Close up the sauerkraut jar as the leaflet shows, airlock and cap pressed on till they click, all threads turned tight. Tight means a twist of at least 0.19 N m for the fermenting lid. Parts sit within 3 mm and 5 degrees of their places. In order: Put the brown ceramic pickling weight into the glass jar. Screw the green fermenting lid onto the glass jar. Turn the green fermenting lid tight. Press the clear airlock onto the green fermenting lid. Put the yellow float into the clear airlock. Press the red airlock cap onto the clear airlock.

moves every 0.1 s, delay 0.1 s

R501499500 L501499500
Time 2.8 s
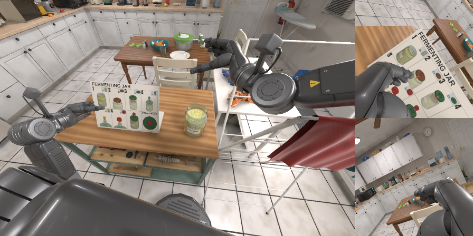C550 R519544346419527551542467585096t515488623i521606624m504606625r487607622l472604602e601501264 L413598348565537566576467444096t515512623i521394624m504394625r487393622l472396602e426631255

hold
Li501500500r500511501l500502501
Li502500500m501500500r500542494l502524507
Lm502500500r502564467l506554496
Li502500500r503553448l507562468
Lr502525453l504540454
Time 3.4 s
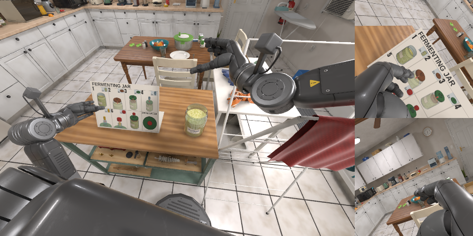C550 R519544346419527551542467585096t515488623i521606624m504606625r487607622l472604602e601501264 L413598348565537566576467444096t515512623i523395624m505394625r488435615l474421609e426631255

Lr501504475
Ll500500485
Lr500500498l501500497
L503497502499501501500r500500498l501500496
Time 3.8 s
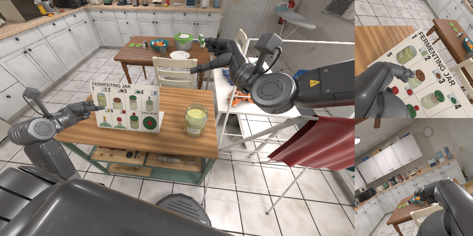C550 R519544346419527551542467585096t515488623i521606624m504606625r487607622l472604602e601501264 L413598348565537566576467444096t515512623i524395624m506394625r490460568l478461563e426631255

L505493505497502502500l500499497
L509486512493504504500l501500498
L513481519489507506500l500500499
R501500500 L514476525486509508500
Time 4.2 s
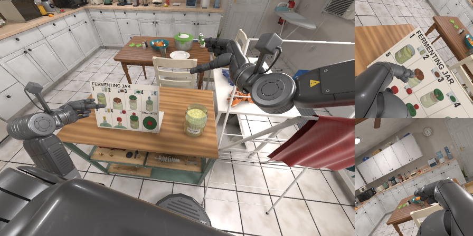C550 R519544347419527551542467584096t515488623i521606624m504606625r487607622l472604602e601501264 L415596351566541563575466443096t515512623i524395624m506394625r490460566l478461560e421629260

L514473528485510510500e443455549
L513472529484510510500e437441543
L512473528484510510500e439429537
L509476524486509511500e448426528
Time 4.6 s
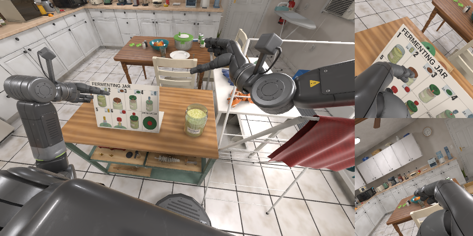C550 R519544346419527551542467585096t515488623i521606624m504606625r487607622l472604602e601501264 L420587360567561544572464441096t515512623i524395624m506394625r490460566l478461560e399612278

L506481519490510514500e457427516
L505485515494511515500e469436511
L505488512496512516500
L505490511497513516500
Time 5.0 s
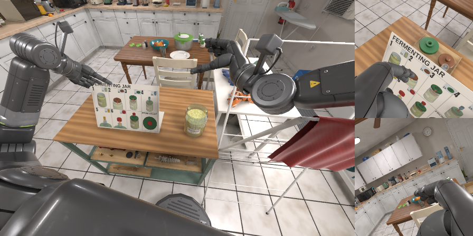C550 R519544346419527551542467585096t515488623i521606624m504606625r487607622l472604602e602501264 L423580368558578524570467437096t515512623i524395624m506394625r490460566l478461560e382584287

L504489511497513516500
L504489511497512516500
L504490511497512517500
L505491511497512517500
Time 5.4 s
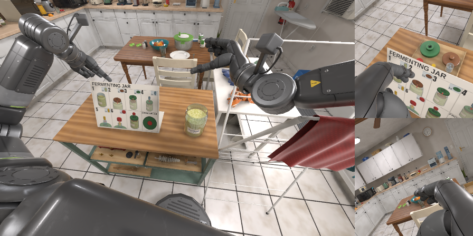C550 R519544346419527551542467584096t515488623i521606624m504606625r487607622l472604602e602501264 L423577373542590511565479427096t515512623i524395624m506394625r490460566l478461560e381571294

L504491510497512516500
L504490510497512516500e514491521
L503491510497512517500e512488518
L502491510497512517500e512488517
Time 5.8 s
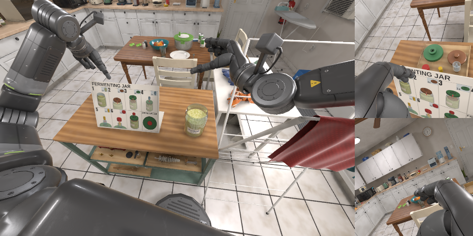C550 R519544346419527551542467585096t515488623i521606624m504606625r487607622l472604602e602501263 L423574377521598501555489417096t515512623i524395624m506394625r490460566l478461560e387569304

L502491510497512517500
L503491509497512517500
L503492509497512517500
L502492509497512516500
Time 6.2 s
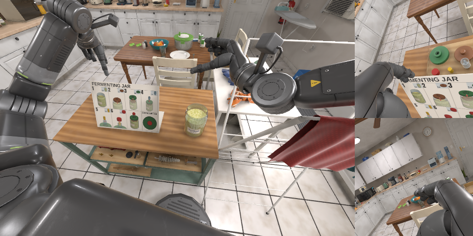C550 R519544346419527551542467585096t515488623i521606624m504606625r487607622l472604602e601500263 L423571381497600495542496409096t515512623i524395624m506394625r490460566l478461560e393565310

L501492510496512516500
L501492509497512517500
L501493509497512516500
L501494507498510513500
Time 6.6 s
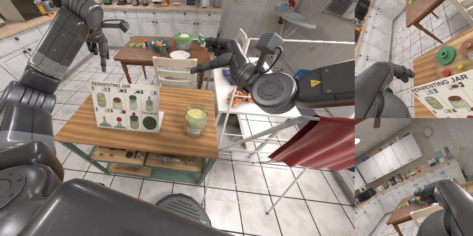C550 R519544346419527551542467585096t515488623i521606624m504606625r487607622l472604602e601500263 L422568385473596492527499404096t515512623i524395624m506394625r490460566l478461560e398562315

L501495505498507510500
L501496502499504506500
hold
hold
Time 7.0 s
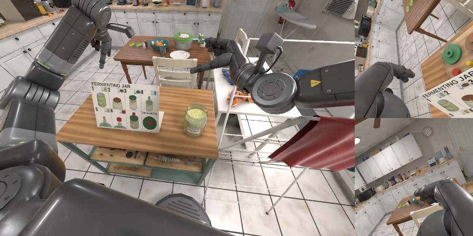C550 R519544346419527551542467585096t515488623i521606624m504606625r487607622l472604602e601500263 L422566388459591493516499401096t515512623i524395624m506394625r490460566l478461560e400560317

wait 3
L501498497
hold
hold
L501498498
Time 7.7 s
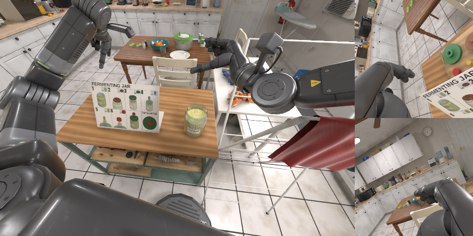C550 R519544346419527551542467585096t515488623i521606624m504606625r487607622l472604602e601500263 L422566388459591493516500401096t515512623i524395624m506394625r490460566l478461560e400560317

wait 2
B499501498
B497504492
B495509483
B492514474
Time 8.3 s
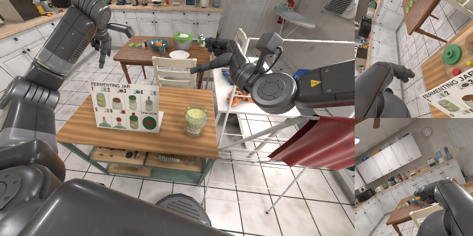C550 R519544346419527551542467585096t515488623i521606624m504606625r487607622l472604602e601500263 L422566388459591493516500401096t515512623i524395624m506394625r490460566l478461560e399560317

B489518466
B486523458
B484527449
B482531442
